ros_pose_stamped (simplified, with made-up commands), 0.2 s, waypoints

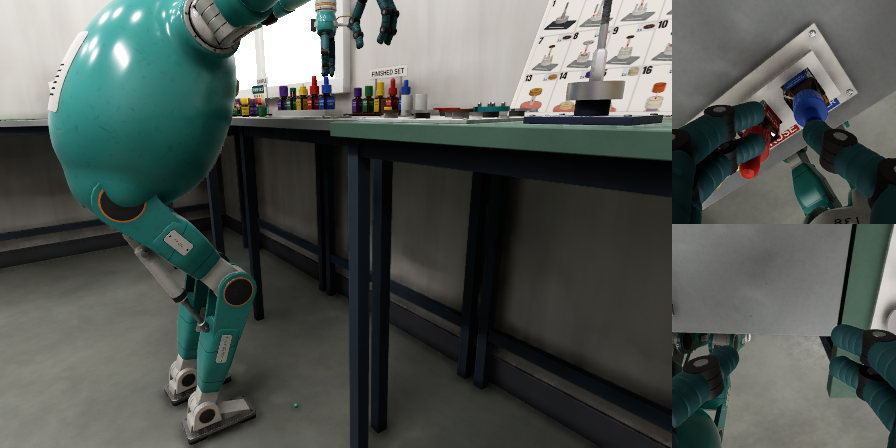R 381 -341 1037, 0 0 -100, 8 -100 0, 60, tips 0 -39 145, 12 38 147, -12 38 146. L 416 -109 991, 0 0 -100, -64 -77 0, 24, tips 0 21 145, 12 -20 147, -12 -20 147. Base. Camera -270 -1100 883, 56 78 -28, 81 -58 -2
right_pose: {position: {x: 0.3808, y: -0.3408, z: 1.0371}, orientation: {x: 0.999, y: 0.042, z: -0.001, w: 0.001}}
right_gripper: {position: 0.0597}
right_thumb: {thumb_x: 0.0000, thumb_y: -0.0386, thumb_z: 0.1451}
right_index: {index_x: 0.0115, index_y: 0.0382, index_z: 0.1466}
right_middle: {middle_x: -0.0115, middle_y: 0.0381, middle_z: 0.1463}
left_pose: {position: {x: 0.4156, y: -0.1086, z: 0.9908}, orientation: {x: 0.940, y: -0.340, z: 0.001, w: 0.001}}
left_gripper: {position: 0.0240}
left_thumb: {thumb_x: 0.0000, thumb_y: 0.0211, thumb_z: 0.1454}
left_index: {index_x: 0.0115, index_y: -0.0204, index_z: 0.1472}
left_middle: {middle_x: -0.0115, middle_y: -0.0196, middle_z: 0.1466}
base: {forward: 0.0000, left: 0.0000, turn_left: 0.000}

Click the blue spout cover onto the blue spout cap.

right_gripper: {position: 0.0595}
right_thumb: {thumb_x: 0.0000, thumb_y: -0.0387, thumb_z: 0.1448}
right_index: {index_x: 0.0115, index_y: 0.0383, index_z: 0.1465}
right_middle: {middle_x: -0.0115, middle_y: 0.0381, middle_z: 0.1462}
left_pose: {position: {x: 0.4156, y: -0.1086, z: 0.9828}, orientation: {x: 0.940, y: -0.340, z: 0.001, w: 0.001}}
left_gripper: {position: 0.0238}
left_index: {index_x: 0.0115, index_y: -0.0205, index_z: 0.1471}
left_middle: {middle_x: -0.0115, middle_y: -0.0196, middle_z: 0.1467}
